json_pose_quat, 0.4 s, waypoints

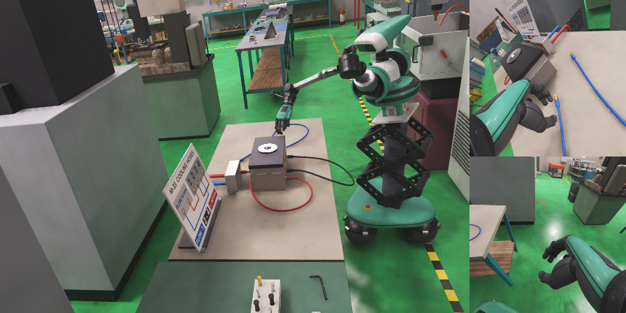R 366 -253 259, -2 49 -87, 100 4 0, 26, tips 15 26 124, 24 67 125, 6 67 125, -10 40 66, -21 39 60. L 398 583 108, 6 0 -100, 10 -100 1, 28, tips 15 -25 125, 24 -69 125, 7 -68 125, -10 -40 66, -21 -39 59. Base. Camera -551 2070 880, 59 -67 -45, -79 -60 -14
{"right": {"position": [0.366, -0.253, 0.259], "rotation": [0.184, -0.671, -0.696, -0.176], "gripper": 0.026, "thumb": [0.015, 0.026, 0.124], "index": [0.024, 0.067, 0.125], "middle": [0.006, 0.067, 0.125], "ring": [-0.010, 0.040, 0.066], "little": [-0.021, 0.039, 0.060]}, "left": {"position": [0.398, 0.583, 0.108], "rotation": [0.003, 0.998, 0.049, 0.029], "gripper": 0.028, "thumb": [0.015, -0.025, 0.125], "index": [0.024, -0.069, 0.125], "middle": [0.007, -0.068, 0.125], "ring": [-0.010, -0.040, 0.066], "little": [-0.021, -0.039, 0.059]}, "base": [0.000, 0.000, 0.000]}

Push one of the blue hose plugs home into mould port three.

{"right": {"thumb": [0.016, 0.026, 0.124], "index": [0.025, 0.067, 0.125]}, "left": {"position": [0.395, 0.607, 0.101], "rotation": [-0.004, 0.961, 0.275, 0.029], "ring": [-0.010, -0.040, 0.065], "little": [-0.021, -0.039, 0.060]}}
